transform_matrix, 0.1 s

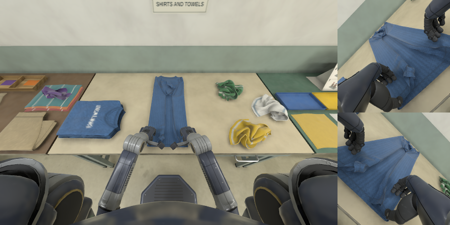R 368 -91 838, 0 0 -100, 99 17 0, 43, tips 15 18 124, 21 76 125, 4 76 125, -13 77 122, -28 79 109. L 371 101 837, 0 0 -100, -98 18 0, 43, tips 15 -18 124, 21 -76 125, 4 -76 125, -13 -77 122, -27 -79 109. Base. Head 0 54. Camera 104 0 1482, 58 0 -81, 0 -100 0
right matrix: -0.170 0.985 0.004 0.368 0.985 0.170 0.004 -0.091 0.003 0.005 -1.000 0.838; gripper: 0.043; thumb: 0.015 0.018 0.124; index: 0.021 0.076 0.125; middle: 0.004 0.076 0.125; ring: -0.013 0.077 0.122; little: -0.028 0.079 0.109
left matrix: -0.180 -0.984 0.004 0.371 -0.984 0.180 0.000 0.101 -0.001 -0.004 -1.000 0.837; gripper: 0.043; thumb: 0.015 -0.018 0.124; index: 0.021 -0.076 0.125; middle: 0.004 -0.076 0.125; ring: -0.013 -0.077 0.122; little: -0.027 -0.079 0.109
base: 0.000 0.000 0.000
head: 0.000 0.950

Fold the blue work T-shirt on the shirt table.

right matrix: -0.160 0.987 0.033 0.362 0.987 0.160 0.003 -0.092 -0.002 0.033 -0.999 0.819; thumb: 0.015 0.018 0.125; middle: 0.003 0.076 0.125
left matrix: -0.180 -0.983 0.031 0.367 -0.984 0.180 -0.008 0.102 0.002 -0.032 -0.999 0.820; gripper: 0.044; thumb: 0.015 -0.017 0.124; middle: 0.004 -0.077 0.125
head: 0.002 0.950
